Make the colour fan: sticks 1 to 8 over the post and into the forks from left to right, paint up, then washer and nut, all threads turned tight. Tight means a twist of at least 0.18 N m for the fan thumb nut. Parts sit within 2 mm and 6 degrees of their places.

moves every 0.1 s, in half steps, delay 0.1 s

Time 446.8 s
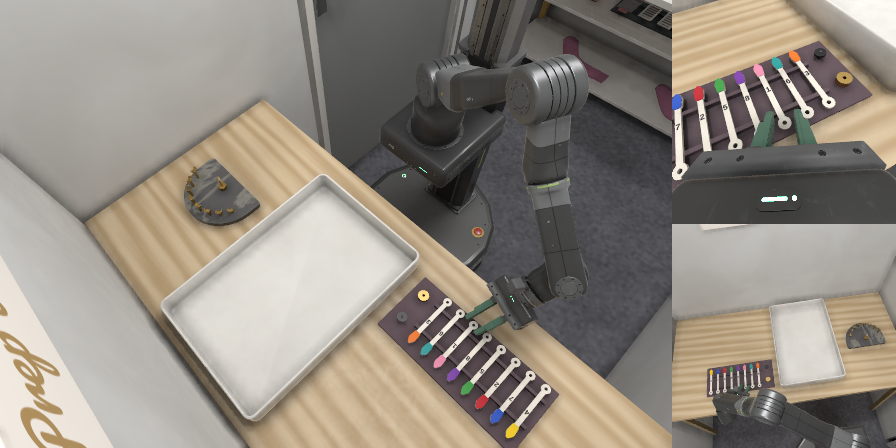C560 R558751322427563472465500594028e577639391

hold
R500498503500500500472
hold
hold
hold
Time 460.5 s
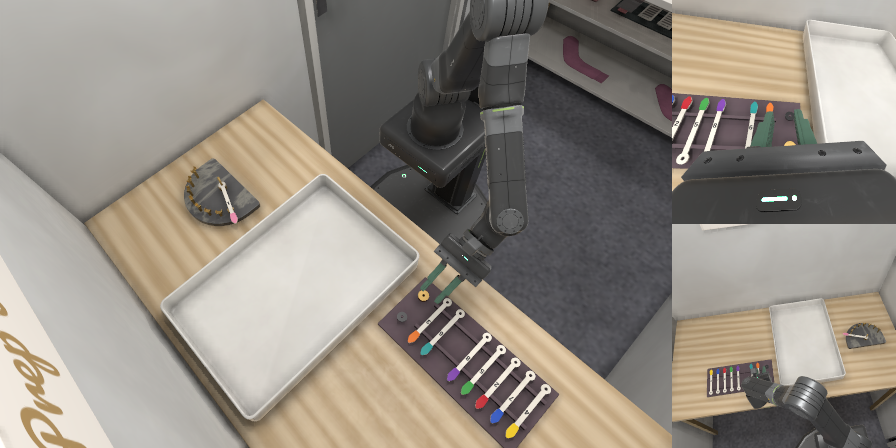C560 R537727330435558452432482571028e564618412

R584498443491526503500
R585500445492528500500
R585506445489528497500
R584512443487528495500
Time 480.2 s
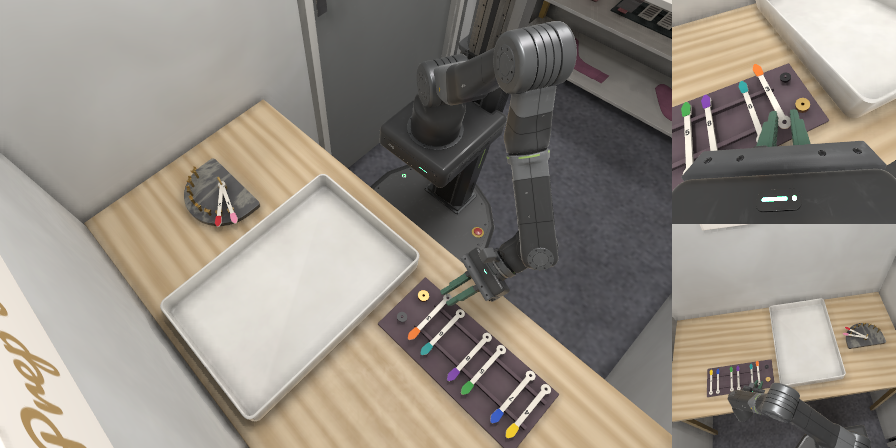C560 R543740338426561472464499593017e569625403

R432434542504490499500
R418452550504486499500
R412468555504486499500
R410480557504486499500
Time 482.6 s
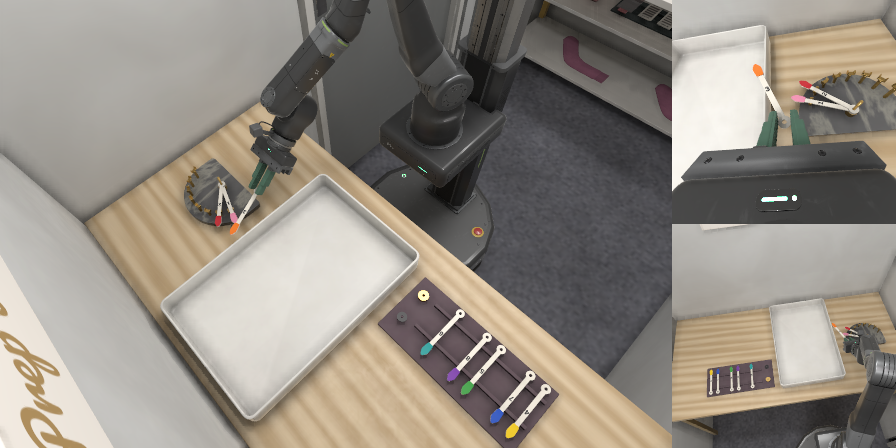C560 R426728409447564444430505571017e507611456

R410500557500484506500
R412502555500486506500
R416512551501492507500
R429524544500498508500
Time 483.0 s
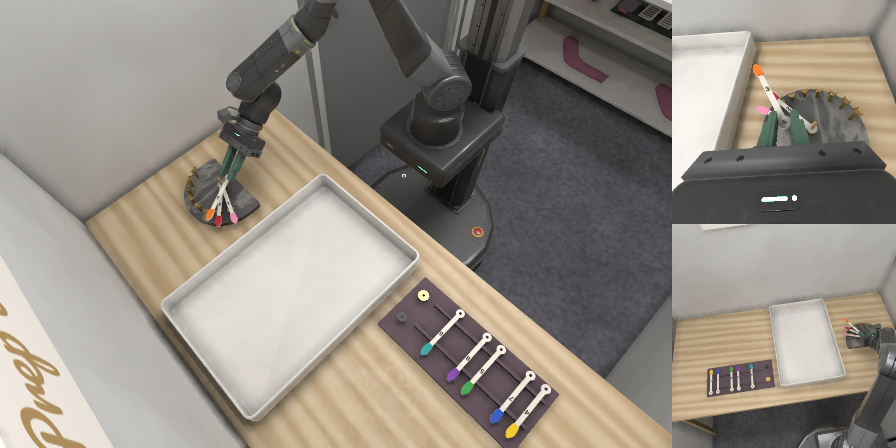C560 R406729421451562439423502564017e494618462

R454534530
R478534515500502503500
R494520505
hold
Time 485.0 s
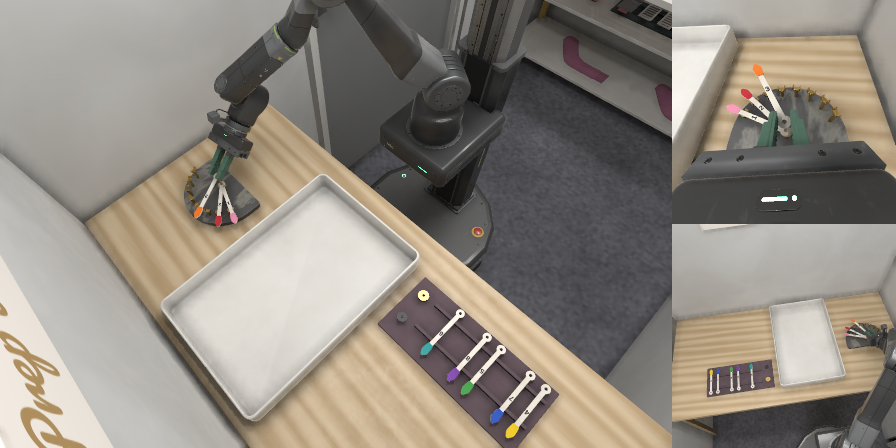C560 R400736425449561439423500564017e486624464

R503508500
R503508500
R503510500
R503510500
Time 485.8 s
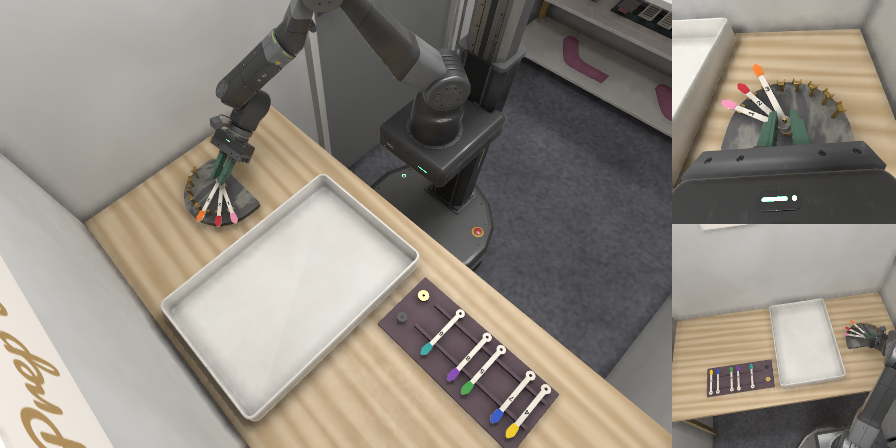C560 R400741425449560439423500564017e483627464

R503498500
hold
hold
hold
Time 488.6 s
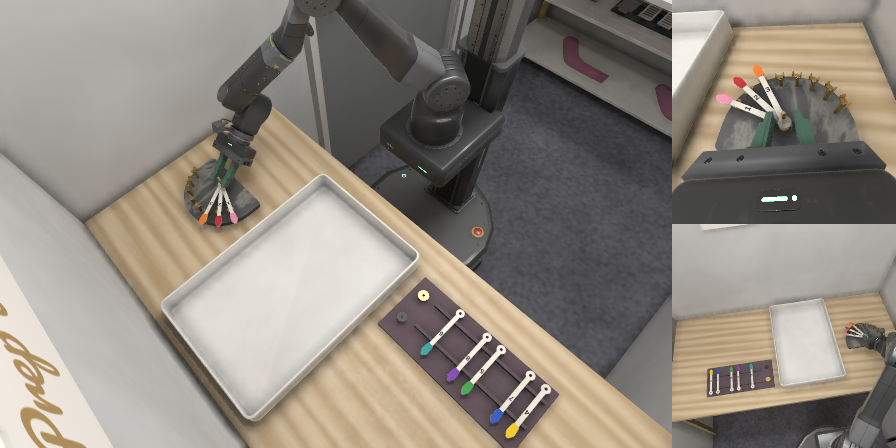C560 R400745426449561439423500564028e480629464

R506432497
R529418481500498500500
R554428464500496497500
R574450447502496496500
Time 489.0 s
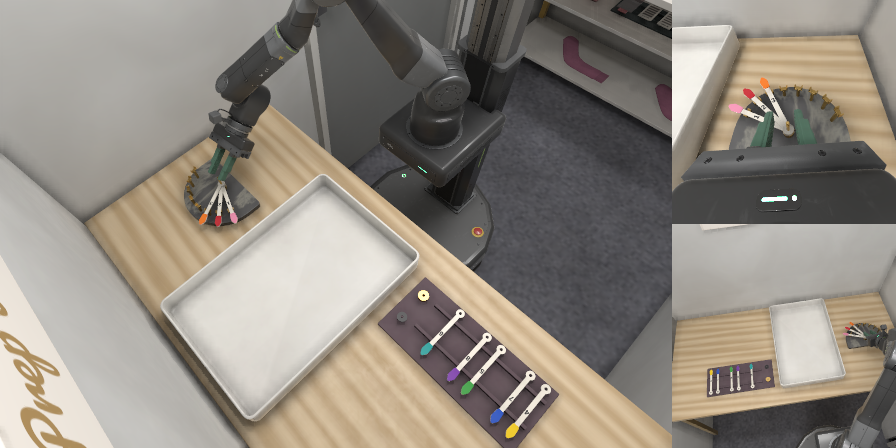C560 R404732423450561438423501563028e493619462

R587474438503496494500
R594490434
R596496432500498497500
R594498434500500497500
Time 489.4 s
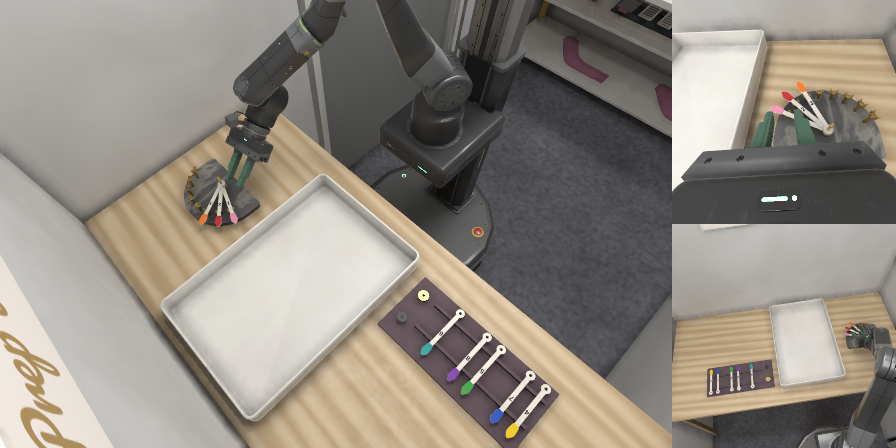C560 R422727409453563438421502562028e505612457

R594498434501500499500
R595498435503498500500
R595500435503496500500
R594500434503494500500
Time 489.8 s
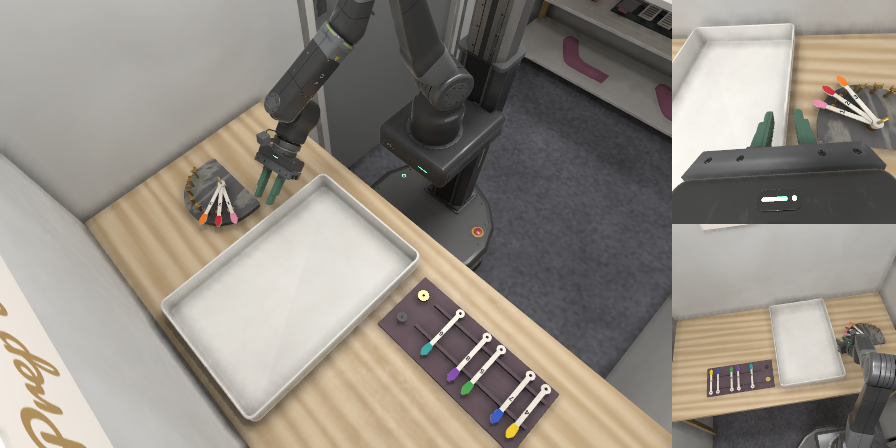C560 R442727395454564439421502561028e516608451

R594500434503492500500
R595498435503490500500
R595498435504490502500
R594500434504490502500
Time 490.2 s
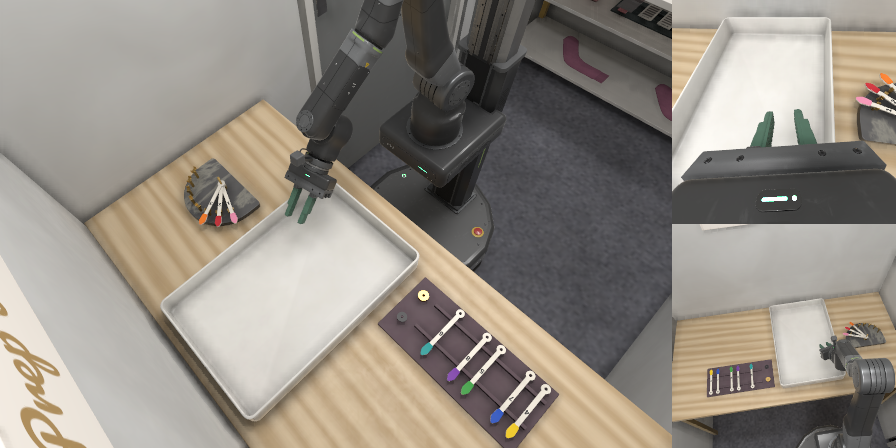C560 R462727380457566438418500557028e526606447

R594500434504488502500
R595500435504488502500
R595498435503488503500
R594498434501488501500
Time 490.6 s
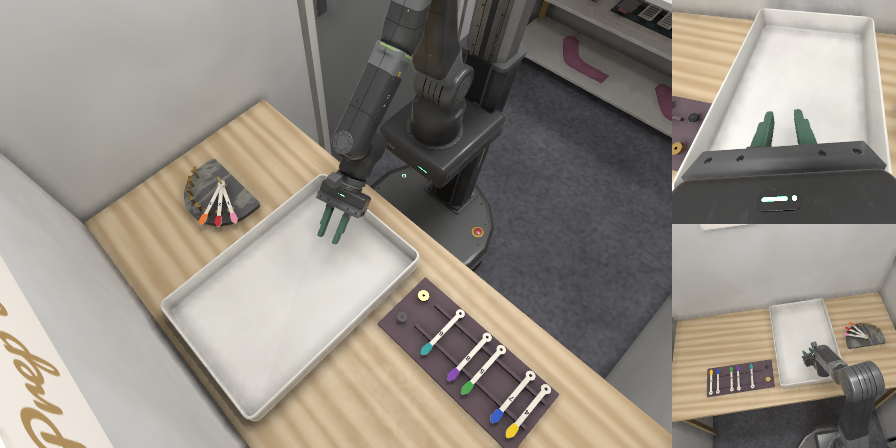C560 R483727366461567437414496550028e534606441

R594498434500488503500
R594500434501488504500
R593500435498488504500
R593498435496490504500
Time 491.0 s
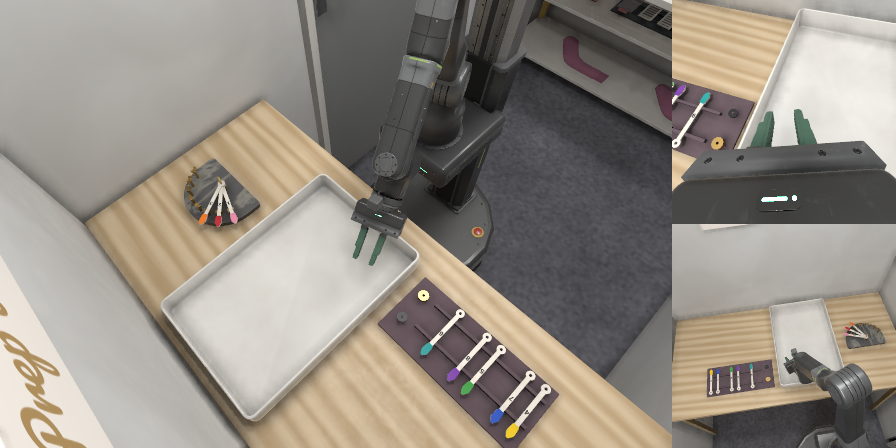C560 R503727351464567435410493543028e541607434

R595498435497492506500
R595498435497492506500
R593498435496494504500
R591496436496496504500
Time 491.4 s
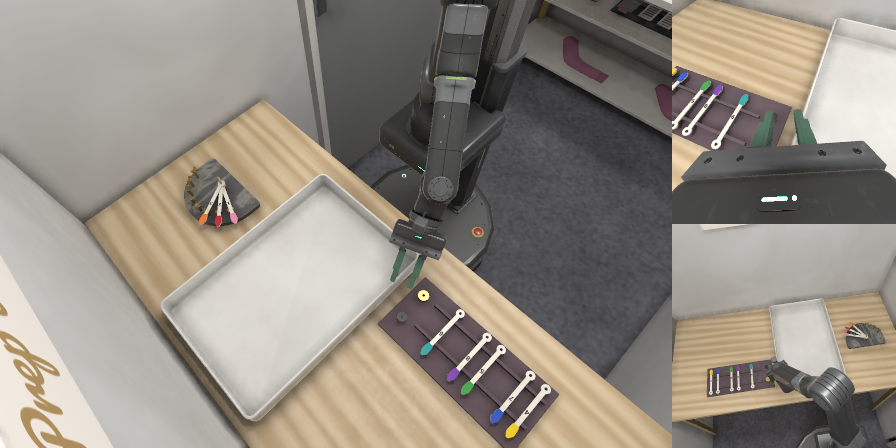C560 R523727337465564431408490537028e550609426

R591498436497496503500
R593498435496498501500
R593498435494500500500
R591498436494502500500
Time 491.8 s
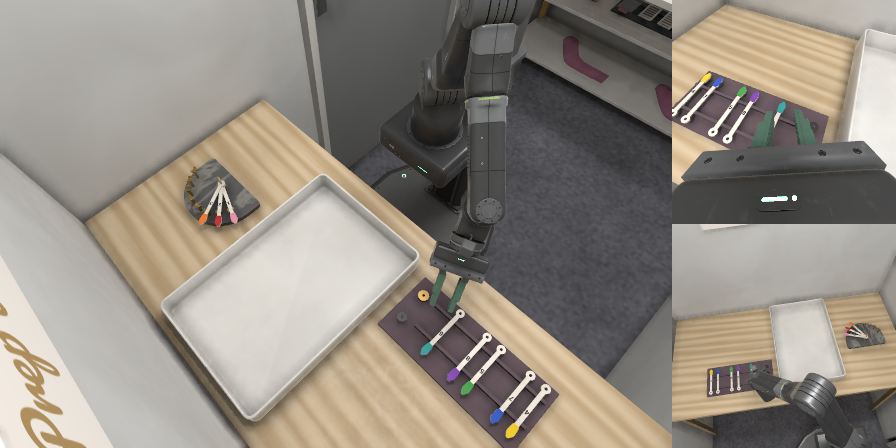C560 R543727322465561429408490537028e559614417

R590498438496502498500
R591498436496504498500
R591498436494506497500
R591502436494506497500
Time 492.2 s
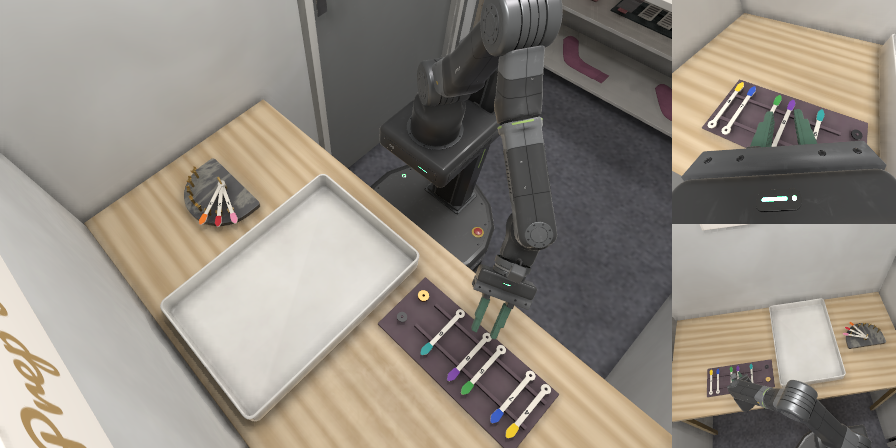C560 R563727308463559428409491540028e569621408

R591508436493504496500
R590518438490504495500
R585530442490502495500
R571548450493500496500
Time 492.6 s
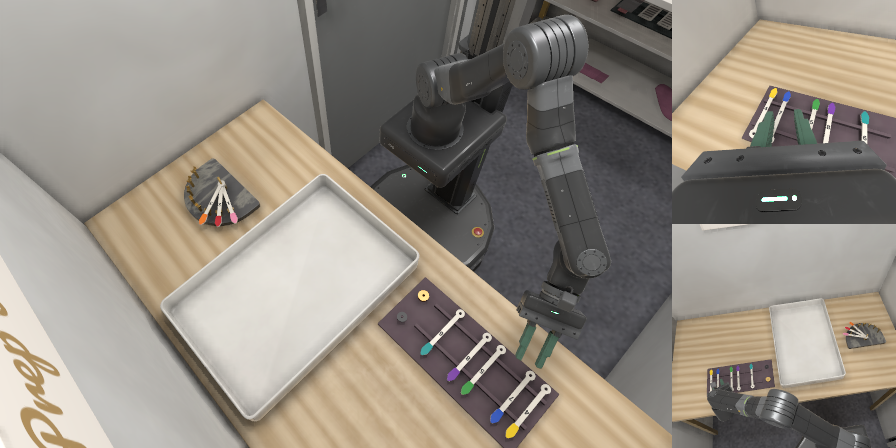C560 R583730294462556427410496544028e580632398

R554562464493498496500
R530562480
R513550493
R501526499497500500500
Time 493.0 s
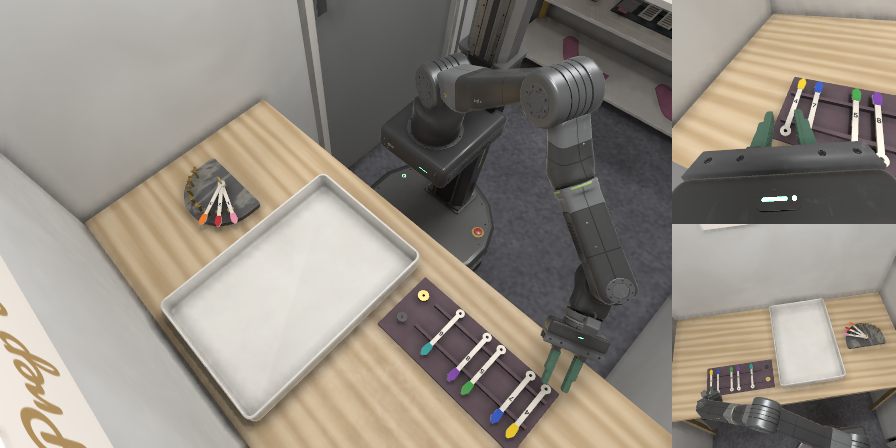C560 R592743287463555425410500543028e586643391

R500508503
hold
hold
hold
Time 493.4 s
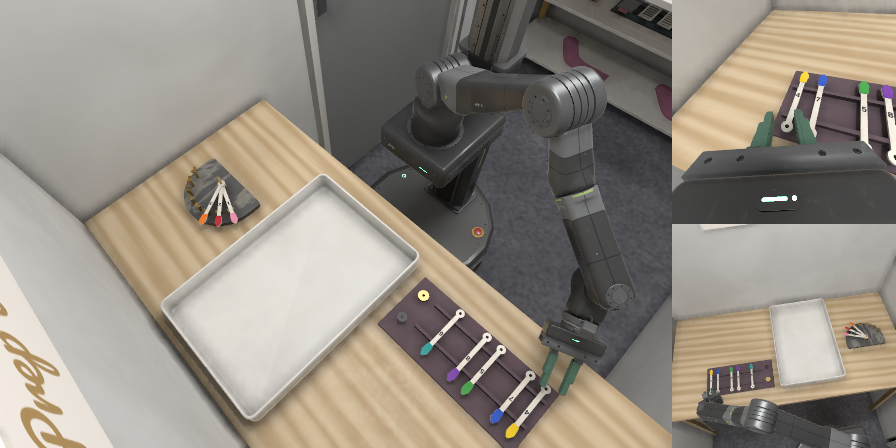C560 R593745287463554424410500543028e586644390

hold
R497498503
R496498504
hold
R499498501
hold
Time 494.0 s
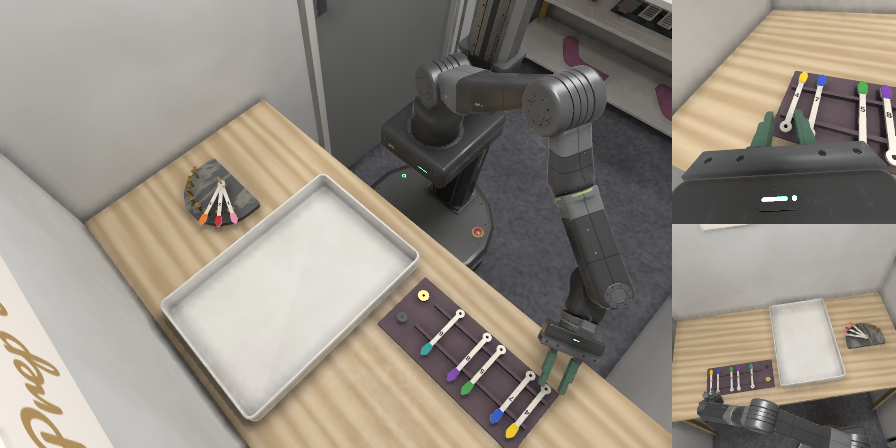C560 R592745287463554424410500543028e586644390

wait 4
R499512501
R497524500
R497526500
R497518500
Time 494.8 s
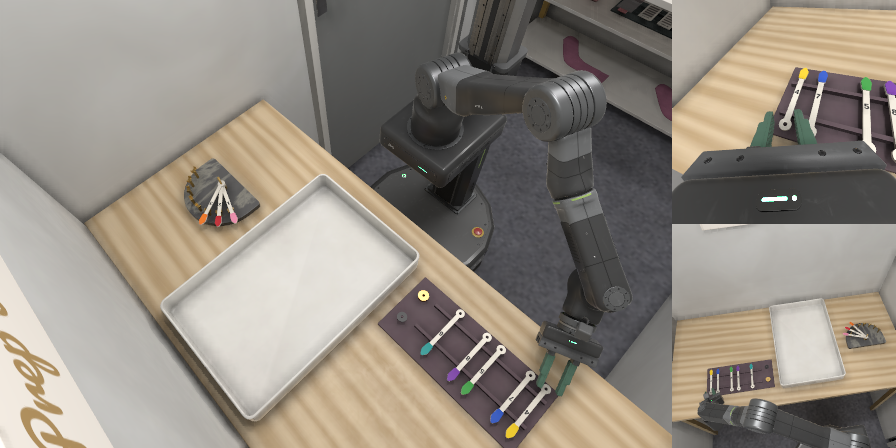C560 R592749286463554424410500543028e587647388

R499510501
R499502501
hold
R499498501500500500471
hold
R500498503
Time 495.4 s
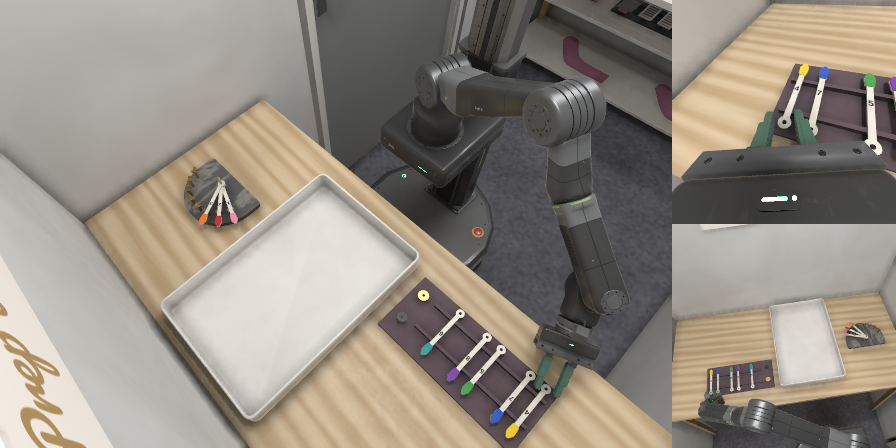C560 R592751286463554424410500543028e587648388

hold
hold
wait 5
R497466503
R491434508500498500500
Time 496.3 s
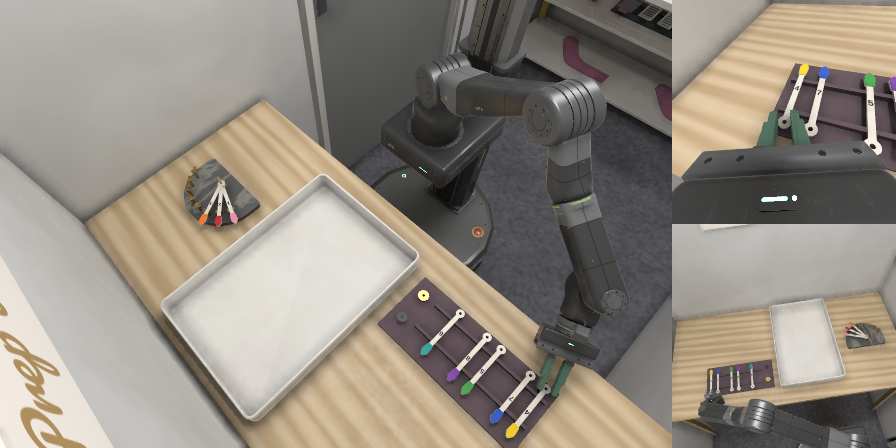C560 R592750286463554424410500543018e587646389

R471414522504498502500
R449418537507498502500
R431434549508496503500
R420454558507492504500
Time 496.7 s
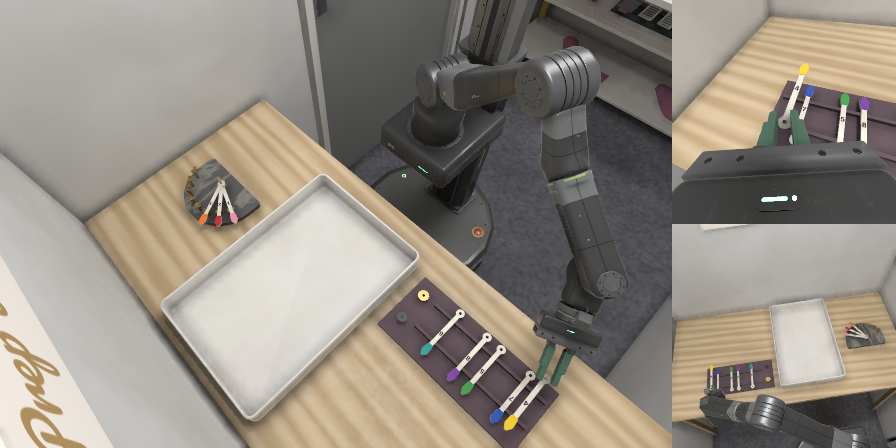C560 R584733292464556425409498542018e578631399

R414472564507490504500
R412482564506490503500
R410490565506488503500
R409494566506488503500
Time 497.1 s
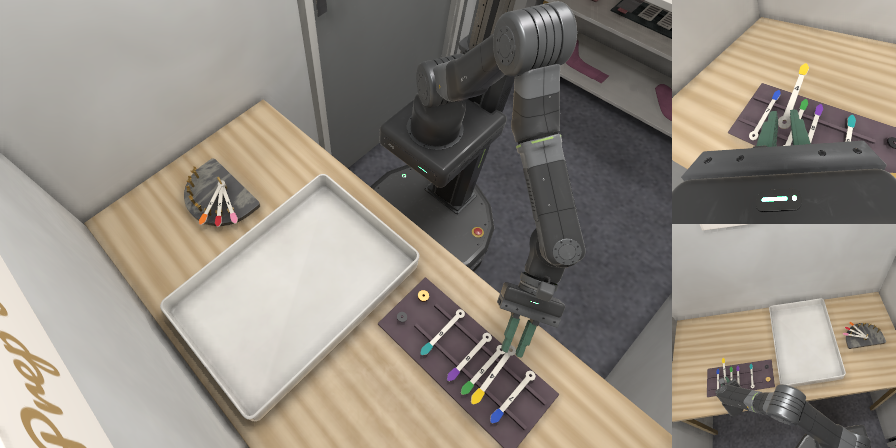C560 R566728305468559425406493534018e566620409

R410498568506492500500
R412500566506494497500
R410500565506494497500
R409498566506496497500
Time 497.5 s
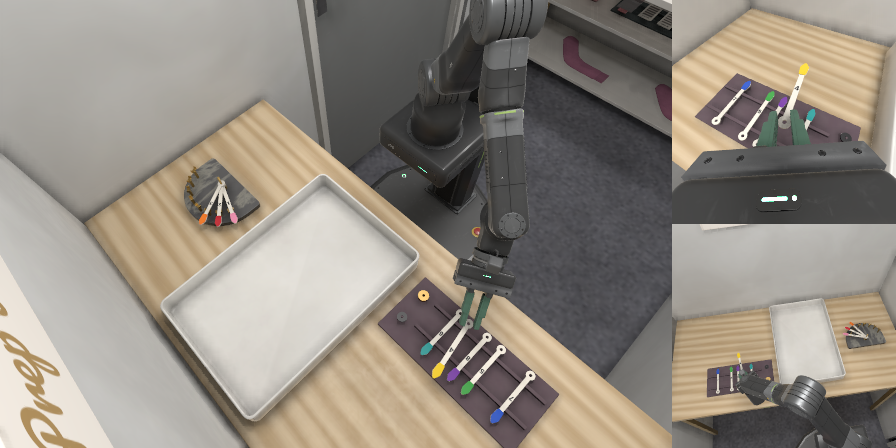C560 R546728319474562426404492527018e556613418

R409498566504498496500
R409500566503498494500
R409500566503500494500
R410500568503502494500
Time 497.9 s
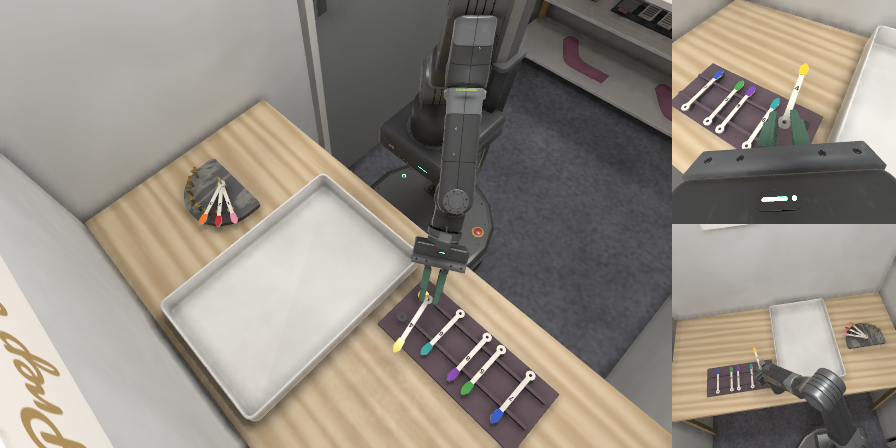C560 R527728333478565427403495525018e546609427

R410498568502504496500
R409500569502504496500
R407500568499506496500
R409500566496506496500
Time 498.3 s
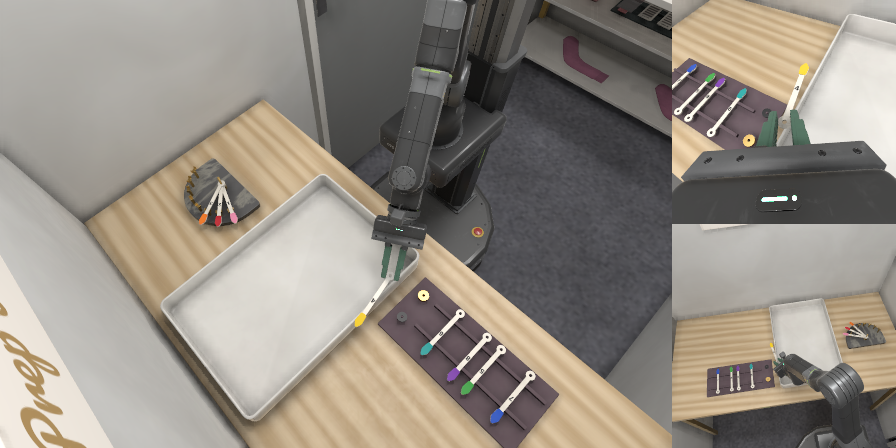C560 R507728348479566428404498527018e537607435

R409500566496506496500
R410498565496506496500
R410498565496506496500
R409498566496506496500
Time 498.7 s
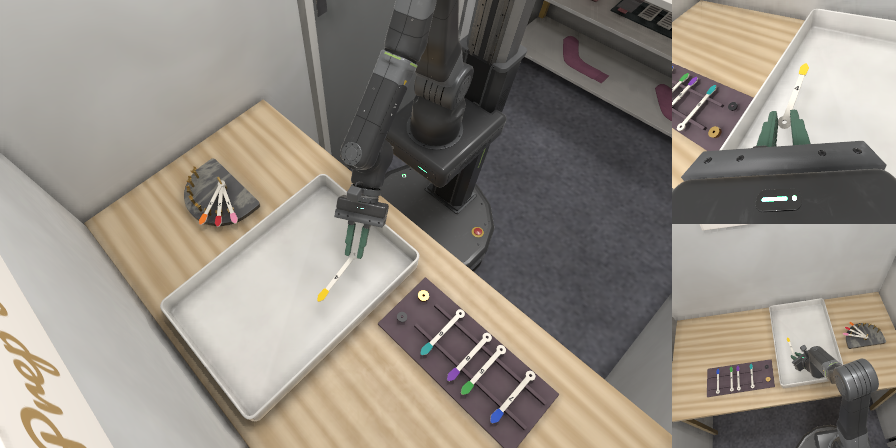C560 R488728362478565427405503531018e528607441

R409498566496504496500
R412500566497502497500
R412500566497502497500
R410500565497502497500
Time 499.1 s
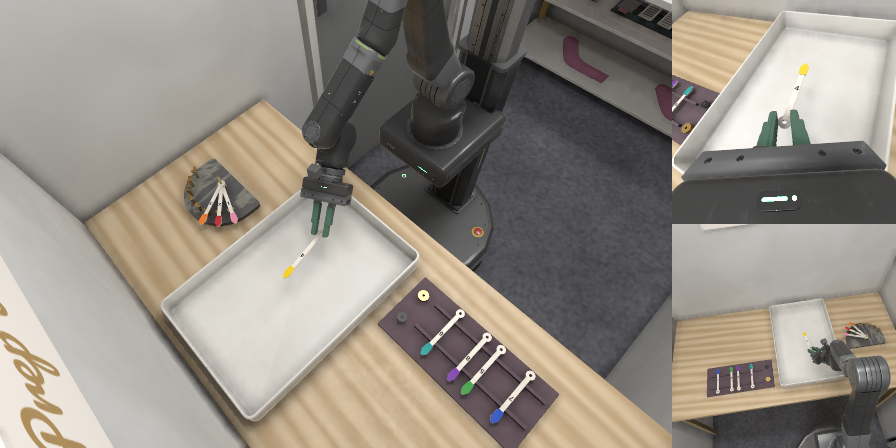C560 R468728376479563426406507533018e518609447

R410498565496500498500
R412498564
R410498565496498501500
R413498565494498503500
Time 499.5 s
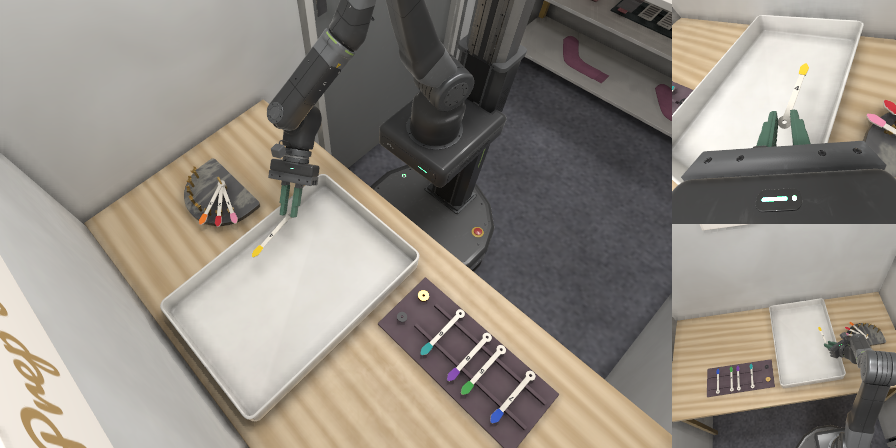C560 R448727390480562424406509532018e507612453

R412500566494496503500
R413498565496494504500
R412498564496494504500
R412498564496494507500
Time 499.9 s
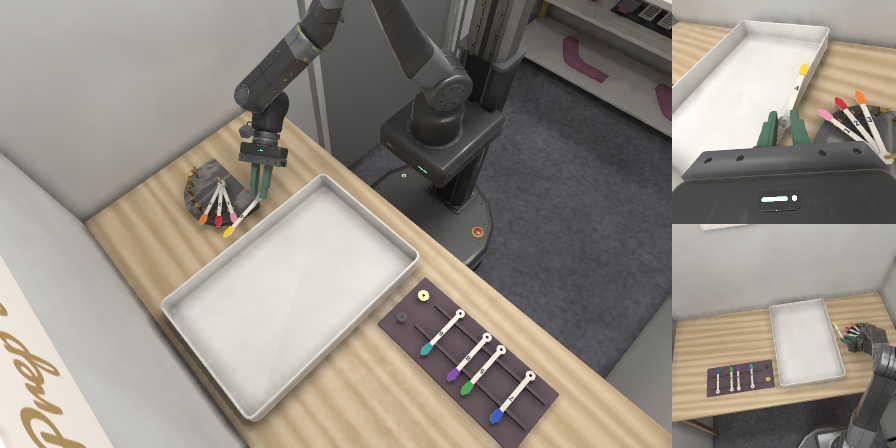C560 R429727405482558421404508528018e494618460

R413500565497494508500
R413502565497498508500
R419512560498502510500
R429524553500504508500
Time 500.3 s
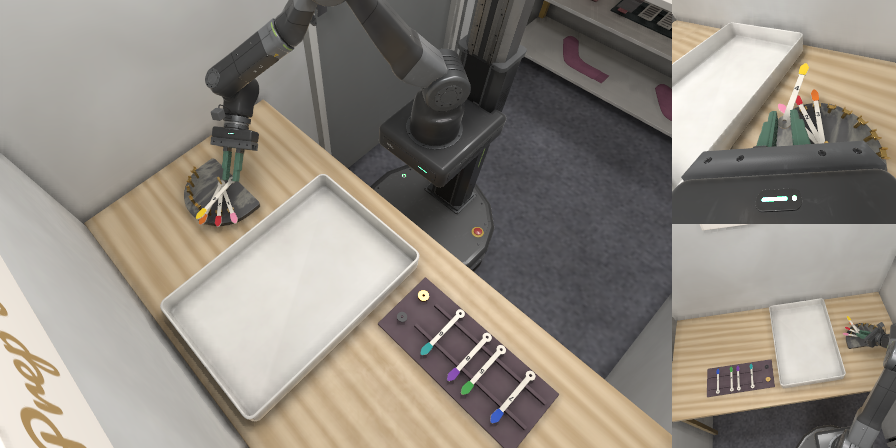C560 R409728419481555419403504525018e483627467

R454532535500504506500
R477536519
R494524505500502503500
hold
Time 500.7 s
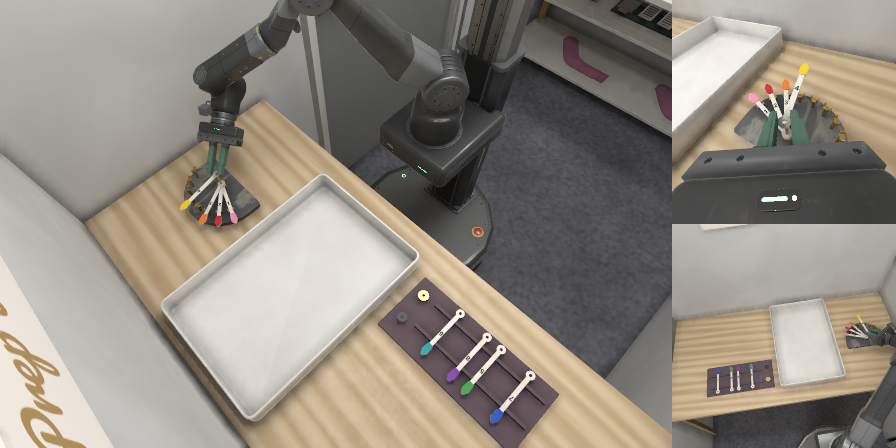C560 R400736425478554419404501527018e476633469

hold
hold
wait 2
R504498499
R506498497
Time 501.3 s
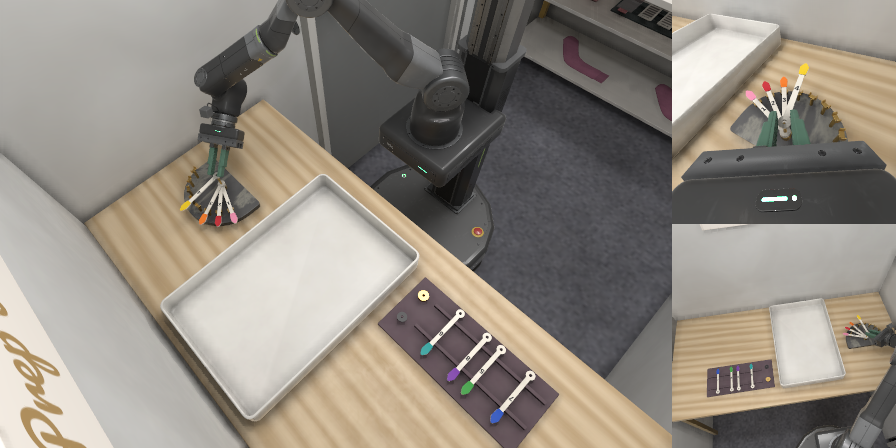C560 R400736425477554419404500527018e476633469

hold
hold
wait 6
R501502501
R501506501
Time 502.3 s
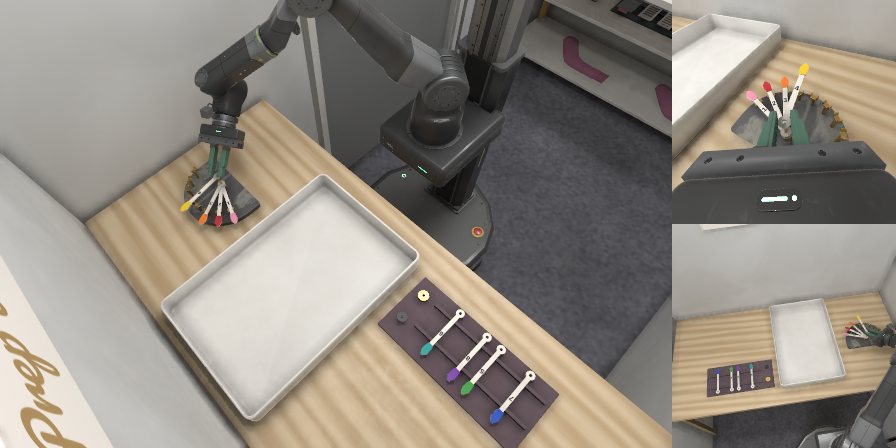C560 R401736425477554419404500527018e476633469

R503510500
R503510500
R503508500
R503508500
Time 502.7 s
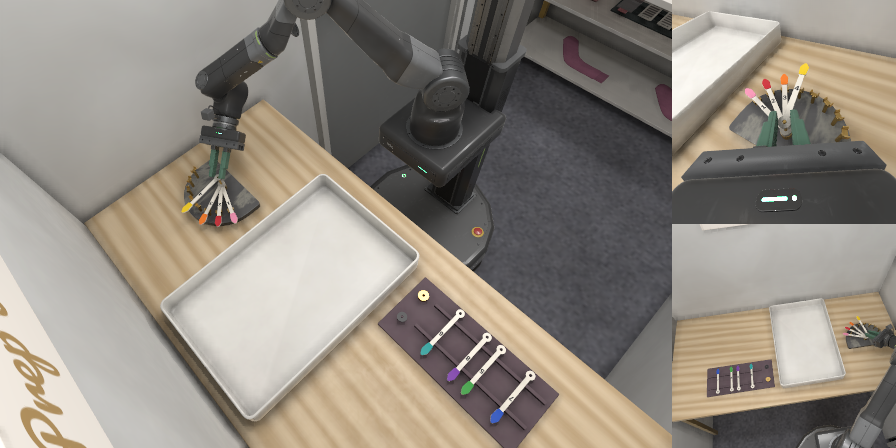C560 R401738425477554419404500527018e475634469

R503510500
R503510500
R503510500
R503510500
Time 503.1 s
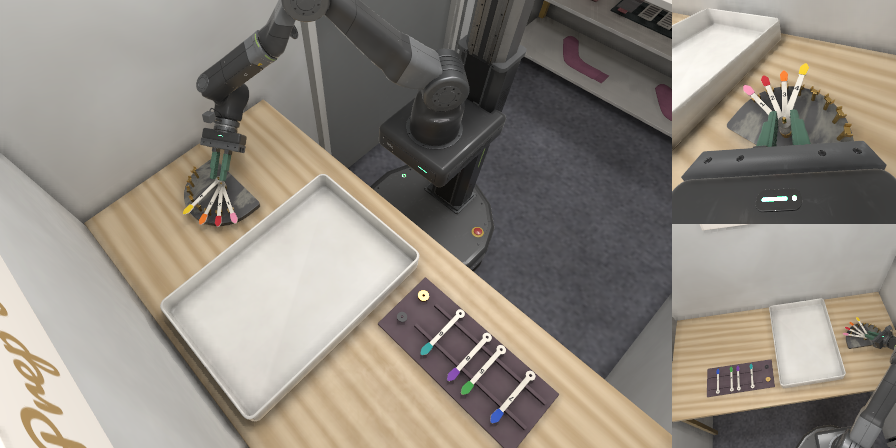C560 R401741425477554419404500527018e474636469

R503510500
R503508500
R503508500
R503508500
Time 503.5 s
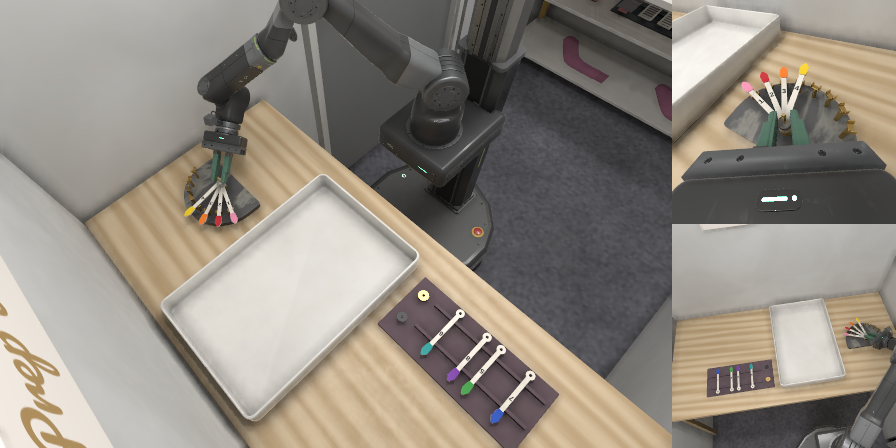C560 R401743425477554419404500527018e473637469

hold
hold
hold
R503498500500500500510
hold
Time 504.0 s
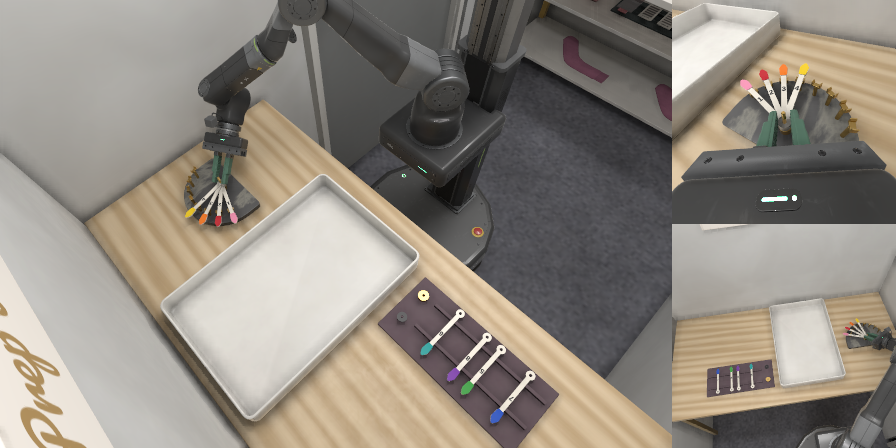C560 R401744425477554419404500527018e472637469

hold
hold
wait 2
R501466499
R506436497
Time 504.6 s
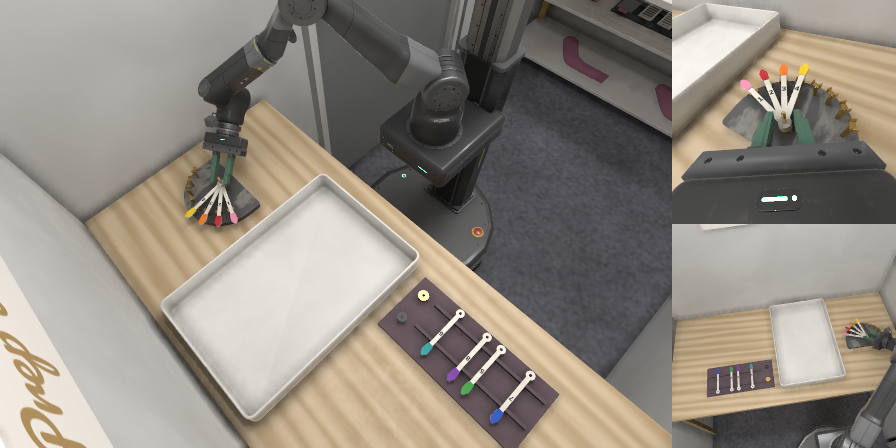C560 R401744425478554419404501527028e473636469

R526422484501502499500
R551430466500504494500
R572450451502508493500
R584474446503512492500
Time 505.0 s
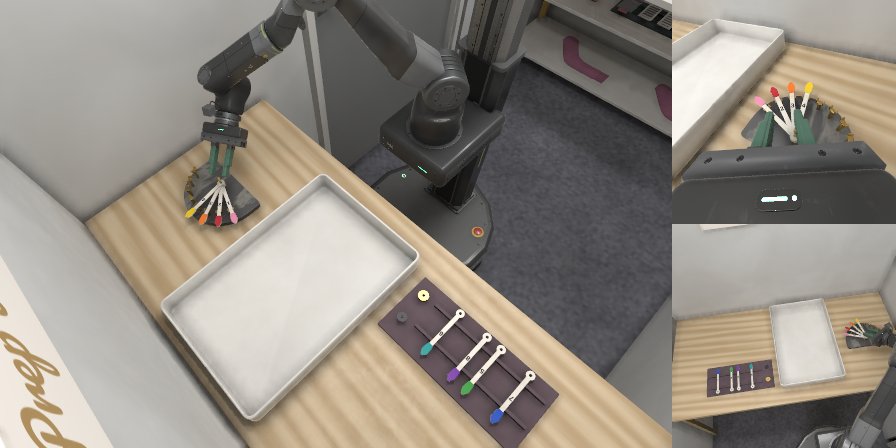C560 R408729420477555420404503529028e486624466

R588488442505516490500
R588496439506518492500
R590498441506520495500
R590498441507518496500
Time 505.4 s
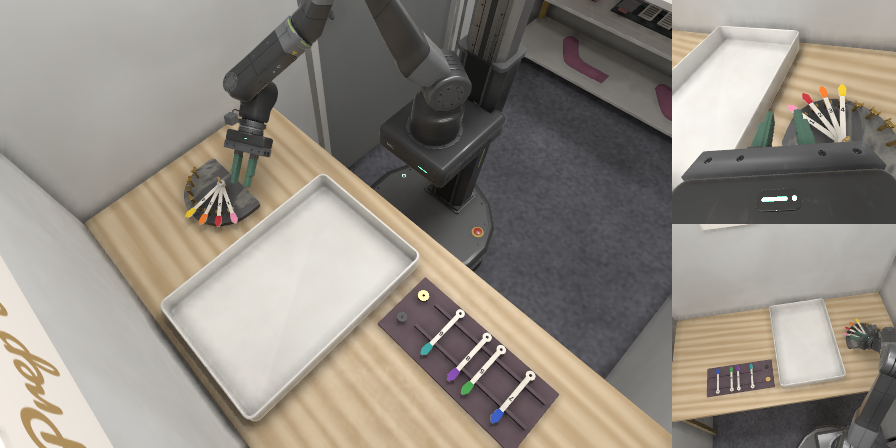C560 R426727408471560425409507541028e501614459

R591498442507516499500
R588500442507516499500
R588500442506514500500
R590498441507512502500
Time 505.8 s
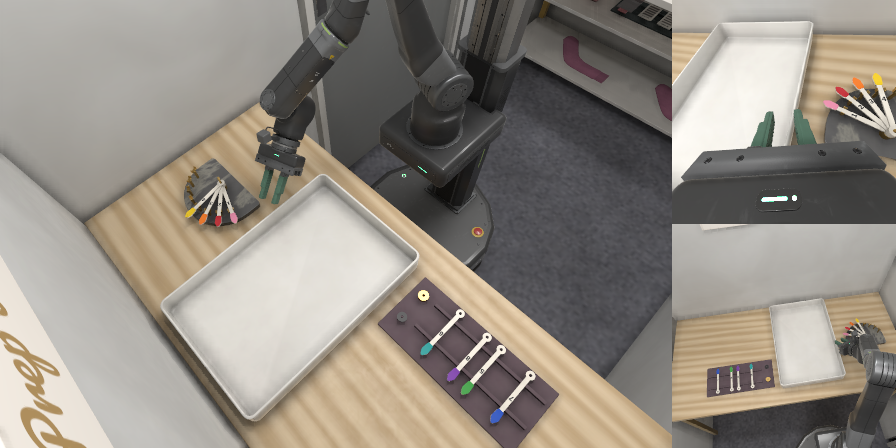C560 R445727395462564433416506553028e515609452

R591498442508510503500
R591498442508506503500
R588500442507504502500
R588500442506504503500
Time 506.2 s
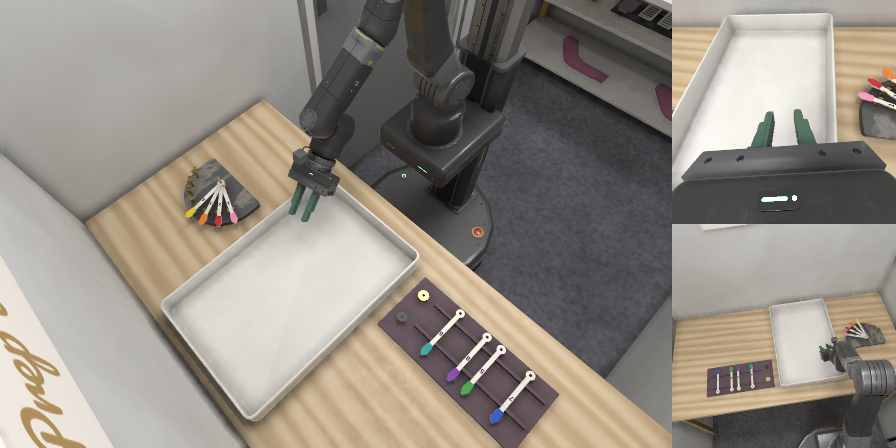C560 R464727382456567439419501559028e527606447

R590500441507502504500
R590500441505502506500
R590500441504502507500
R588500442503502509500
